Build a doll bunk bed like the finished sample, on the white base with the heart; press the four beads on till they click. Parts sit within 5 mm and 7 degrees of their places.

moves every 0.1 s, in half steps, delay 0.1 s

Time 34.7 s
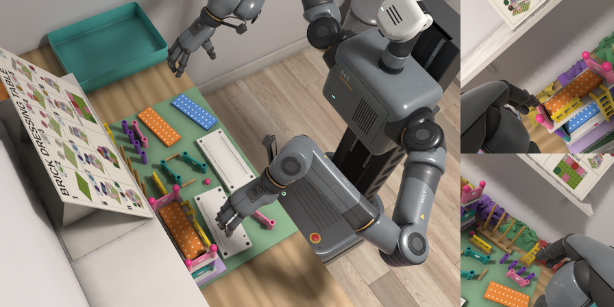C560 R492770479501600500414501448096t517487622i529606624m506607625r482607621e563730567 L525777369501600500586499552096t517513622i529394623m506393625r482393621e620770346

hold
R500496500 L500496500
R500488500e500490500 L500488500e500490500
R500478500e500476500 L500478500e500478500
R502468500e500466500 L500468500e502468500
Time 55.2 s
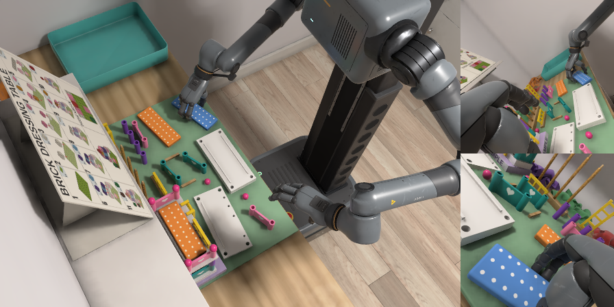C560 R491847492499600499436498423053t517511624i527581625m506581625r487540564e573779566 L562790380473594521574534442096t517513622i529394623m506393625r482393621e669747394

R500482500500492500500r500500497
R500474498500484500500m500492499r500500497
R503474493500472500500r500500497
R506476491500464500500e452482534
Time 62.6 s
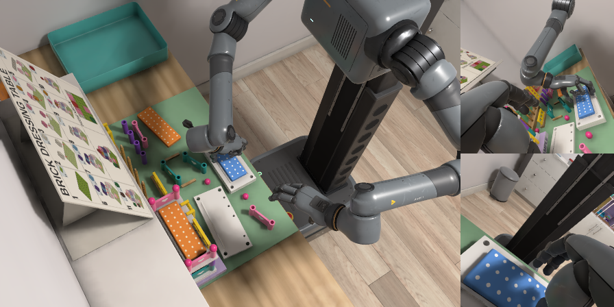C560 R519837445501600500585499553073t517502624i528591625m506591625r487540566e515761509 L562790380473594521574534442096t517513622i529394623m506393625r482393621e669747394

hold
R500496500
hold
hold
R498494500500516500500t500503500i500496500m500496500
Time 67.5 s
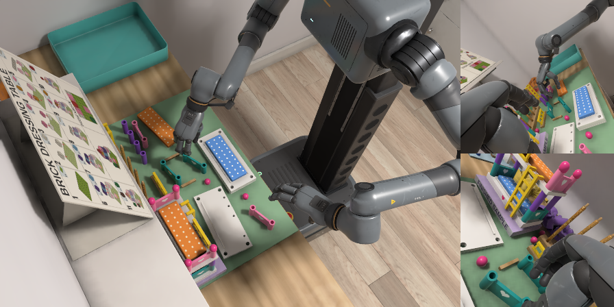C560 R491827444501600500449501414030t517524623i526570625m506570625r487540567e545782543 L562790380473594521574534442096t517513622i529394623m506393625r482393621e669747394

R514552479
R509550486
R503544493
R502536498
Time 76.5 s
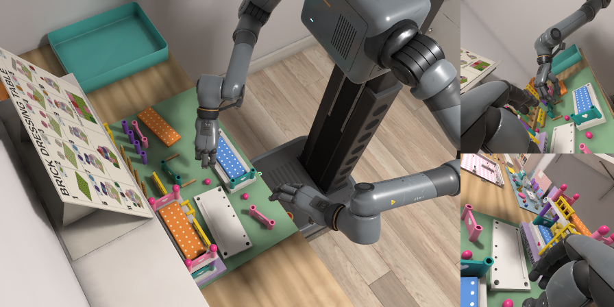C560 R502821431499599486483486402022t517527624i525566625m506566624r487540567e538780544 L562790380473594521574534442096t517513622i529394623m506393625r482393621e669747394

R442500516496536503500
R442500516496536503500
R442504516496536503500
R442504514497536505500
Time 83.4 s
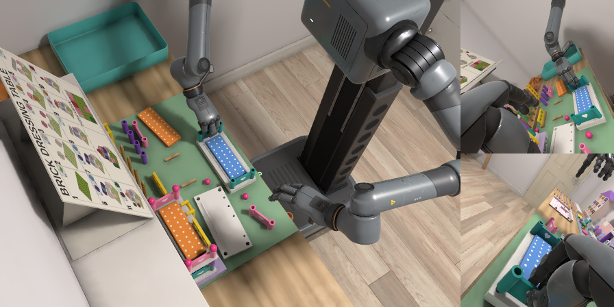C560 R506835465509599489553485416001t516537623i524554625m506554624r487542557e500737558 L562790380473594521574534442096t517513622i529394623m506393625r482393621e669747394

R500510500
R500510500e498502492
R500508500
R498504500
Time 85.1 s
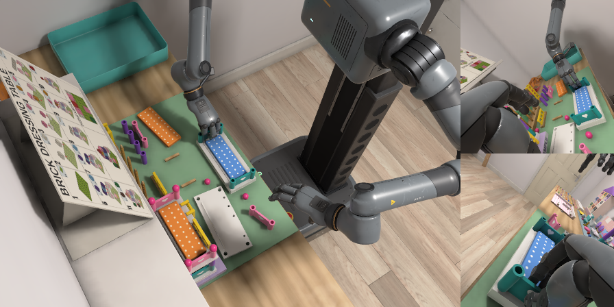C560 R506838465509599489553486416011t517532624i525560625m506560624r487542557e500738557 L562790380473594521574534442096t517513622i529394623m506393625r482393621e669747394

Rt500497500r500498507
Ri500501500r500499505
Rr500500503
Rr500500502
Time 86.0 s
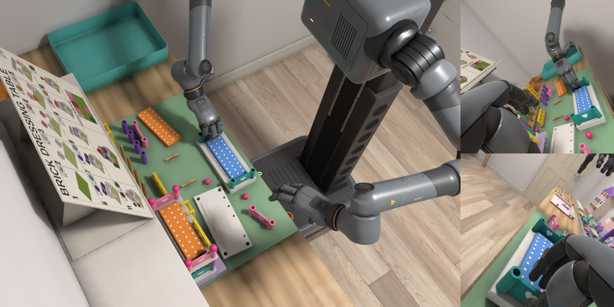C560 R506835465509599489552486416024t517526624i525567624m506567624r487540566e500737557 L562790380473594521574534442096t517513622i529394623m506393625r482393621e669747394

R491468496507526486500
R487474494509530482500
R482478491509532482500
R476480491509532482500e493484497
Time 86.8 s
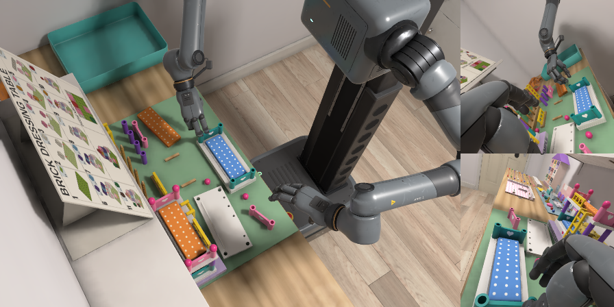C560 R498825462531595491506489401028t517525624i526569624m506569624r487540566e498729559 L562790380473594521574534442096t517513622i529394623m506393625r482393621e669747394

R474488491500532482500
R472490491500532482500
R472490491500532482500
R472490491498532482500
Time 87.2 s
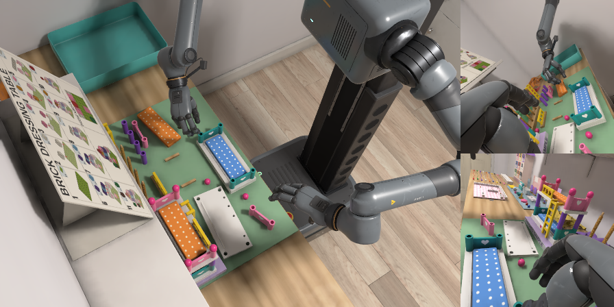C560 R492822460542589483481490402028t517525624i526569624m506569624r487540566e498729559 L562790380473594521574534442096t517513622i529394623m506393625r482393621e669747394

R472490491496532482500
R472492491494532481500
R474492493494530481500e503504504
R474492493493530483500e503502504
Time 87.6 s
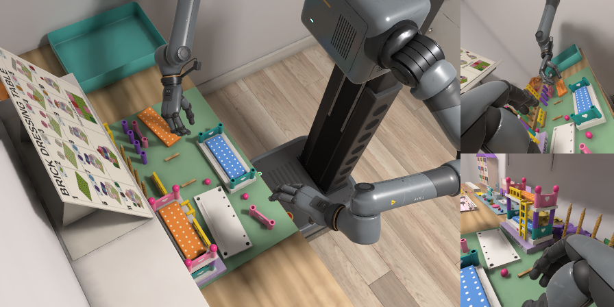C560 R487820457548582470457492410028t517525624i526569624m506569624r487540566e499730560 L562790380473594521574534442096t517513622i529394623m506393625r482393621e669747394

R472492491493532483500
R474494491491532484500
R474494493489532484500
R474496493489532484500
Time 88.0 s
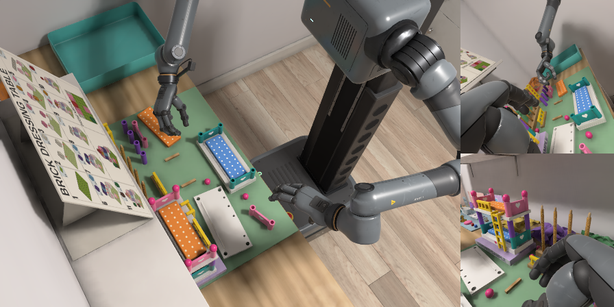C560 R481818455549575455439493421028t517525624i526569624m506569624r487540566e500731561 L562790380473594521574534442096t517513622i529394623m506393625r482393621e669747394

R474496493489532484500
R474496491487532486500
R474494491486532489500
R474496493486532489500
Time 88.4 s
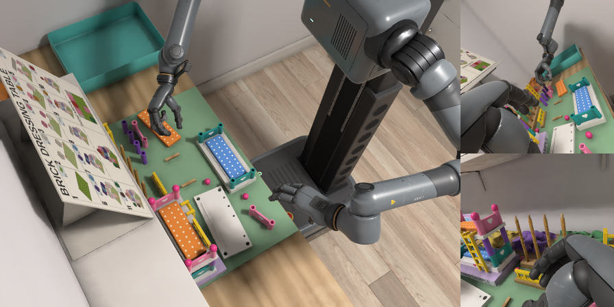C560 R475817452543563435419495442028t517525624i526569624m506569624r487540566e503737564 L562790380473594521574534442096t517513622i529394623m506393625r482393621e669747394

R476496493486530489500
R476498491484532489500
R476498491482532491500
R478498490482532491500
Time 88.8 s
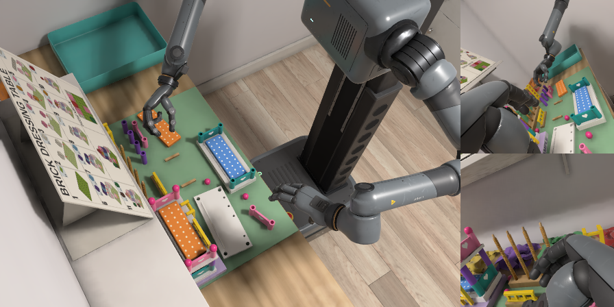C560 R469816450530551420407496463028t517525624i526569624m506569624r487540566e507744565 L562790380473594521574534442096t517513622i529394623m506393625r482393621e669747394

R476498491482532491500
R478498490480532494500
R478498490481532496500
R477500488481532498500
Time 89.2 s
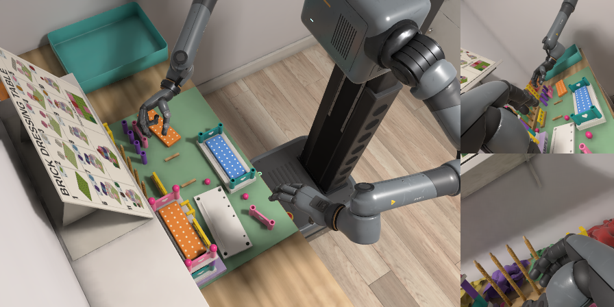C560 R464815448515540409401498483028t517525624i526569624m506569624r487540566e512752565 L562790380473594521574534442096t517513622i529394623m506393625r482393621e669747394

R477500488481532498500e537552480
R477500488481532498500
R477500486480532500500e551560468
R479502488480532500500e559566458
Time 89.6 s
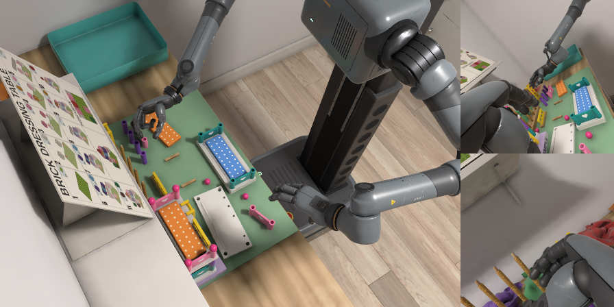C560 R457814445493527404400499507028t517525624i526569624m506569624r487540566e520763561 L562790380473594521574534442096t517513622i529394623m506393625r482393621e669747394

R479504488480532502500
R477504486480532504500
R477506486482532504500
R479510488483532505500
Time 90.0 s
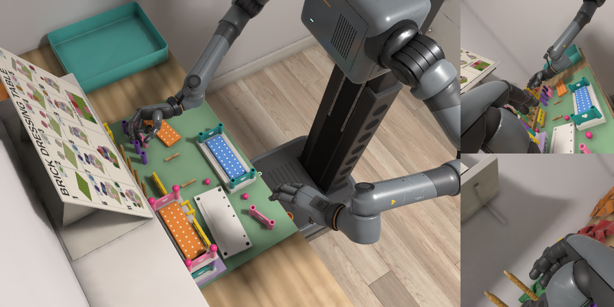C560 R451815443470512405405500530028t517525624i526569624m506569624r487540566e532775551 L562790380473594521574534442096t517513622i529394623m506393625r482393621e669747394

R483514487483530507500
R492508491489520504500
R499502496
hold
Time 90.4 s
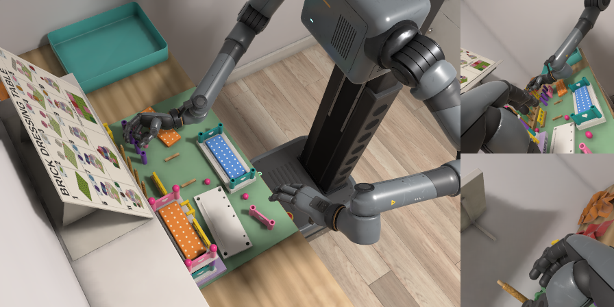C560 R448816441453502412412500547028t517525624i526569624m506569624r487540566e537780538 L562790380473594521574534442096t517513622i529394623m506393625r482393621e669747394

hold
R489494484
R477492468
R474492462500500502500
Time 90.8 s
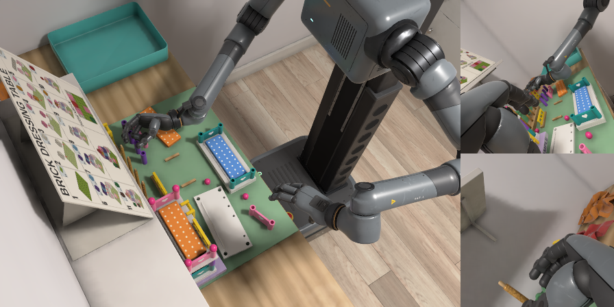C560 R447816439453502412412501547028t517525624i526569624m506569624r487540566e536780536 L562790380473594521574534442096t517513622i529394623m506393625r482393621e669747394

R477496468
R484498473
R490498480
R493498487
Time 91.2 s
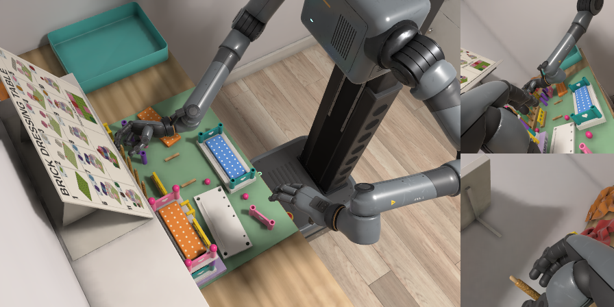C560 R442815432453502412411500547028t517525624i526569624m506569624r487540566e532777526 L562790380473594521574534442096t517513622i529394623m506393625r482393621e669747394

hold
hold
hold
R500500502500498500500t500506500i500496500m500495500
hold
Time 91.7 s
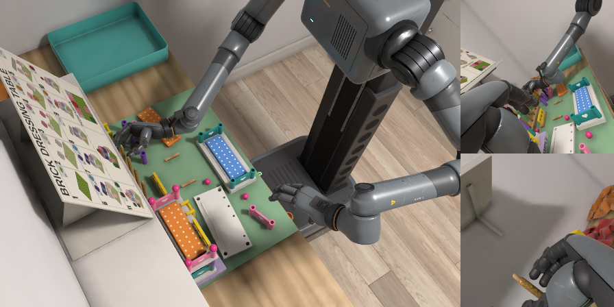C560 R442815431453502411411500547028t517525624i526569624m506569624r487540566e531777526 L562790380473594521574534442096t517513622i529394623m506393625r482393621e669747394

Ri500496500m500495500
Rt500504500i500496500m500495500
Rt500504500i500496500m500495500
Rt500504500i500496500m500495500
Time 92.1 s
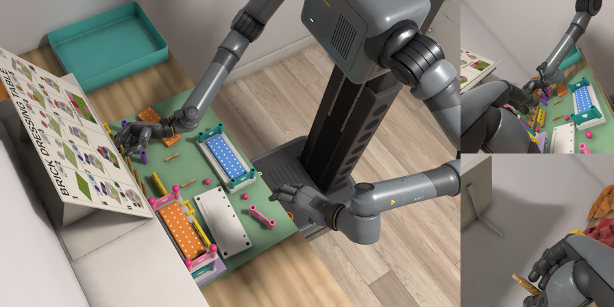C560 R442815431454502411411500546016t517531624i525564624m506563624r487540566e531777526 L562790380473594521574534442096t517513622i529394623m506393625r482393621e669747394

Rt500504500i500496500m500495500
Rt500504500i500496500m500495500
Rt500501500i500495500m500499500
Rt500499500i500495500
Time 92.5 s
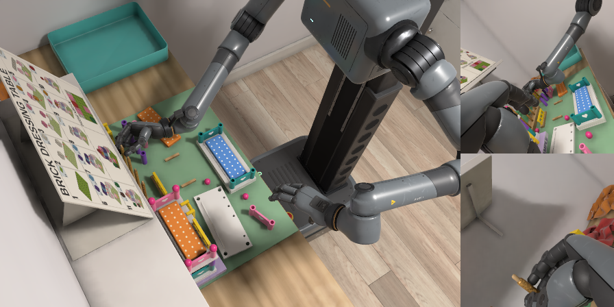C560 R442815431454502411411500546007t517534624i525559625m506558625r487540566e531777526 L562790380473594521574534442096t517513622i529394623m506393625r482393621e669747394

Rt500503499i500499500m500498499
Rt501509498i500499499m500496499r500500499
Rt501513496i500497498m500494498r500500497
Rt502514496i500495498m500493497
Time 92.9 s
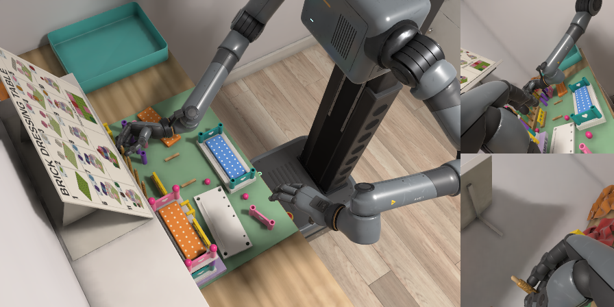C560 R442815431454502411411500546006t517535624i524558625m506557625r487540566e531777526 L562790380473594521574534442096t517513622i529394623m506393625r482393621e669747394

Rt502515495i499493497m500492496r500500497
R500490500t502517494i499491497m500490495r500500497
R500480500t502518494r500500497
R500470500r500500497
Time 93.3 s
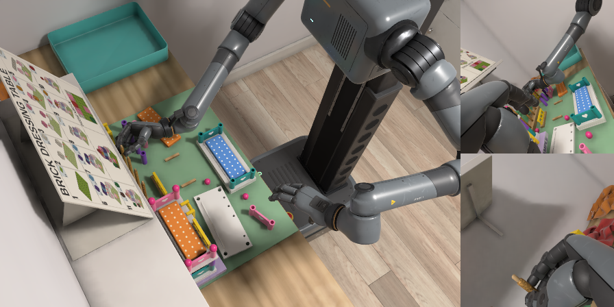C560 R442814431454502411411500546005t516536623i524557624m506557625r487540562e531777526 L562790380473594521574534442096t517513622i529394623m506393625r482393621e669747394

R502466502500498500500r500500497e499500525
R506460501500490500500
R514460499500478500500
R528464498500470500500r500501499
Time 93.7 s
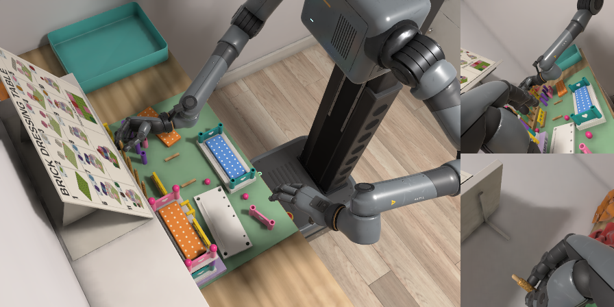C560 R442807431457502410410500543004t516536624i524557625m506557625r487540559e531777532 L562790380473594521574534442096t517513622i529394623m506393625r482393621e669747394

R540468498500466500500
R550472496500464500500
R552476494500462500500r500501499
R552482494500462500500
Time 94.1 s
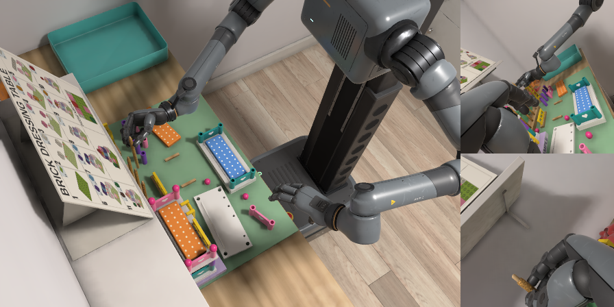C560 R453799430483502402402500517004t516536624i524557625m506557625r487541558e529775546 L562790380473594521574534442096t517513622i529394623m506393625r482393621e669747394

R551484492500462500500
R553484491498462500500
R553486489498462500500
R555490491500464500500e556532485
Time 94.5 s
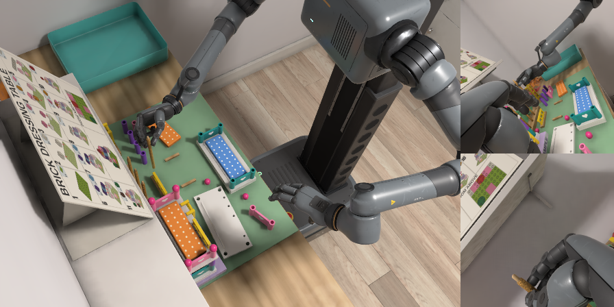C560 R465796428511502401401500489004t516536624i524557625m506557625r487542557e535777549 L562790380473594521574534442096t517513622i529394623m506393625r482393621e669747394

R554490493502464500500e527514493
R553488491500464500500e509504496
R553492491500464500500
R553492489500462500500
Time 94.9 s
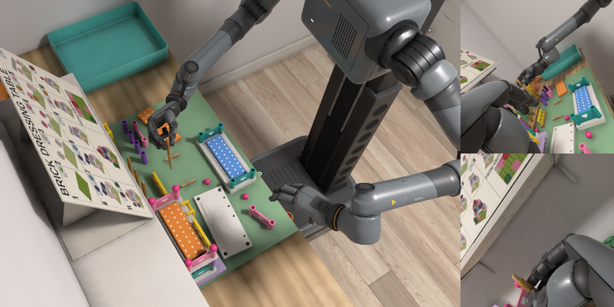C560 R476794427533502406406500467004t516536624i524557625m506557625r487542557e538779548 L562790380473594521574534442096t517513622i529394623m506393625r482393621e669747394

R553492489500462500500
R555492489500462500500
R555494487500464500500
R555496487500464500500
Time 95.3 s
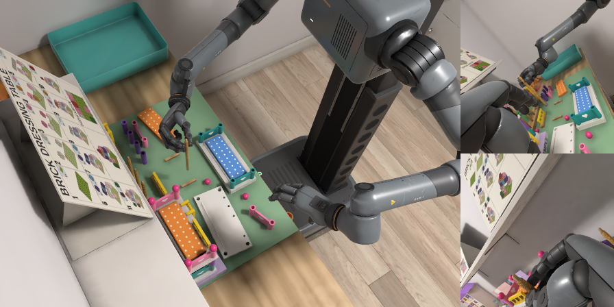C560 R490792424561502421421500439004t516536624i524557625m506557625r487542557e535778546 L562790380473594521574534442096t517513622i529394623m506393625r482393621e669747394

R555498489500462500500
R555498489500462500500
R556498487500464500500
R556500487500464500500
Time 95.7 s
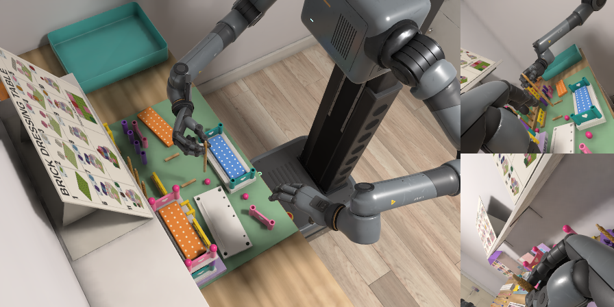C560 R503792423580502440440500420004t516536624i524557625m506557625r487542557e531777541 L562790380473594521574534442096t517513622i529394623m506393625r482393621e669747394

R556500487500464500500
R556502487500464500500
R555506487500464500500
R545512489500468500500
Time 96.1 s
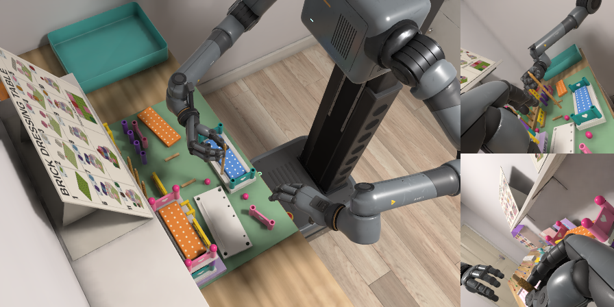C560 R516792421593501464464500407004t516536624i524557625m506557625r487542557e527775532 L562790380473594521574534442096t517513622i529394623m506393625r482393621e669747394

R533514493500474500500
R520510496
R506502499500496502500
hold
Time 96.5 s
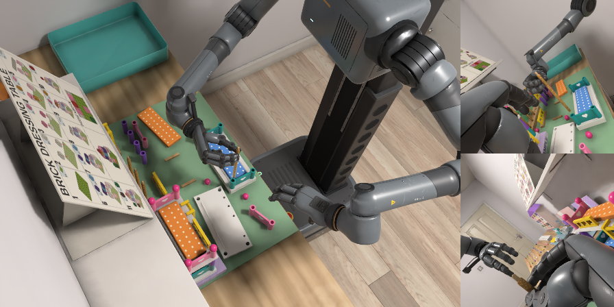C560 R522794419598501478478500402004t516536624i524557625m506557625r487542557e526774527 L562790380473594521574534442096t517513622i529394623m506393625r482393621e669747394

hold
R498502500
R498506500
R500510500498500500500
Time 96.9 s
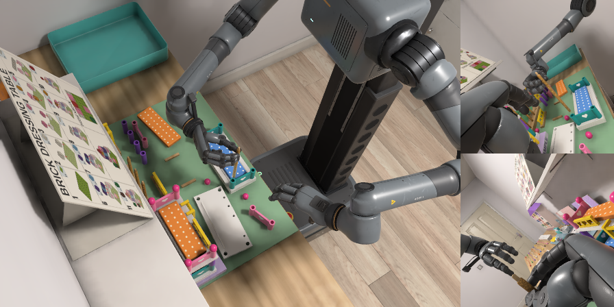C560 R522794420598502478478500402004t516536624i524557625m506557625r487542557e525774527 L562790380473594521574534442096t517513622i529394623m506393625r482393621e669747394

R500510500
R498510500498500500500
R498510500496500501500
R498510500
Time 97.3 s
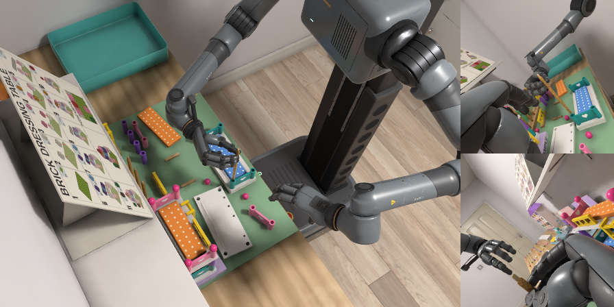C560 R522797420598502478478498402004t516536624i524557625m506557625r487542557e526774525 L562790380473594521574534442096t517513622i529394623m506393625r482393621e669747394

R500508500
R500504500
R500504500
R500504500
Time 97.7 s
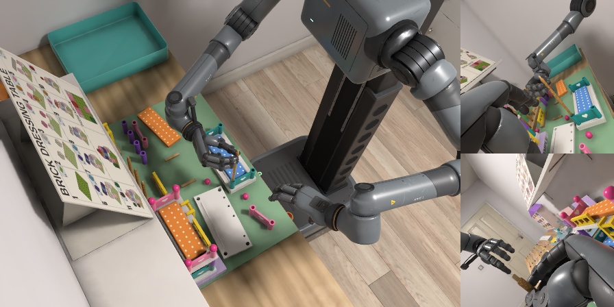C560 R522798420598501478478497402004t516536624i524557625m506557625r487542557e526774525 L562790380473594521574534442096t517513622i529394623m506393625r482393621e669747394

R500506500
R500508500
R500510500
R500510500
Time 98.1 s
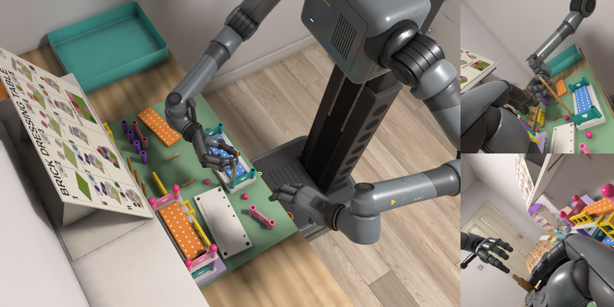C560 R522800420598501478478497402004t516536624i524557625m506557625r487542557e526774524 L562790380473594521574534442096t517513622i529394623m506393625r482393621e669747394

R500510500
R500512500
R500512500
R500512500
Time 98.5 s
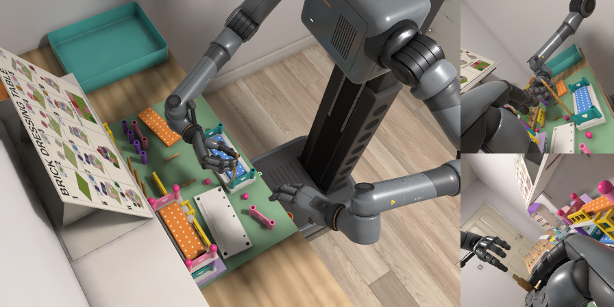C560 R522802419598501478478497402004t516536624i524558625m506557625r487542557e526774523 L562790380473594521574534442096t517513622i529394623m506393625r482393621e669747394

R502512500
R502512500
R500510500
R500510500
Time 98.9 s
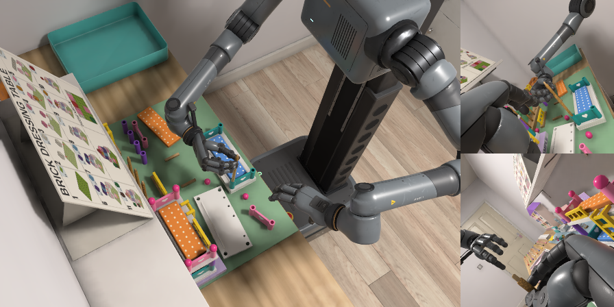C560 R522805419598501478478497402004t516536624i524558625m506557625r487542557e527773521 L562790380473594521574534442096t517513622i529394623m506393625r482393621e669747394

R500510500
R500512500
R500512500
R500508500
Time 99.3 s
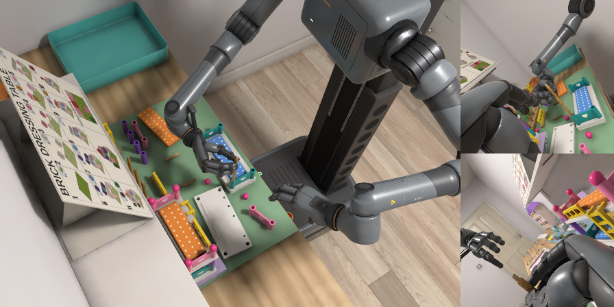C560 R522807419598501478478497402004t516536624i524558625m506557625r487542557e527773519 L562790380473594521574534442096t517513622i529394623m506393625r482393621e669747394

R500504500
R500502500
hold
hold
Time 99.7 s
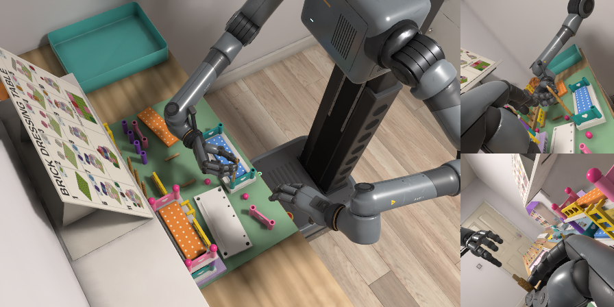C560 R522808419598501478478497402004t516536624i524558625m506557625r487542557e527773518 L562790380473594521574534442096t517513622i529394623m506393625r482393621e669747394

R500500500502500500500
R500500500502500502500
hold
Rt503517494i499491496m500490495r500501499
R500500500
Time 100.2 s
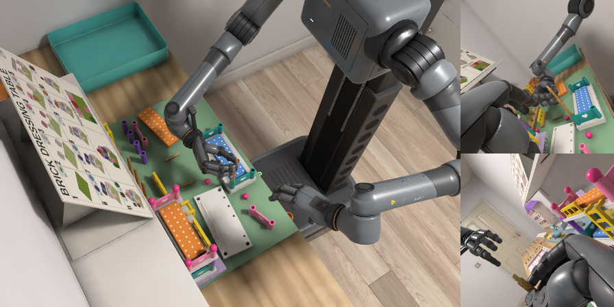C560 R522808419598502478478498402004t516536624i524557624m506557625r487542557e527773519 L562790380473594521574534442096t517513622i529394623m506393625r482393621e669747394

hold
hold
R500500500502500502500
R500498500503500504500
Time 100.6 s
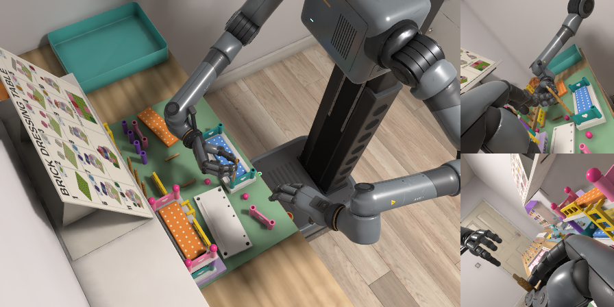C560 R522808419598503478478498402004t517536624i524557624m506557625r486543556e527773519 L562790380473594521574534442096t517513622i529394623m506393625r482393621e669747394

Re493498507
R502500500
R500500500
hold
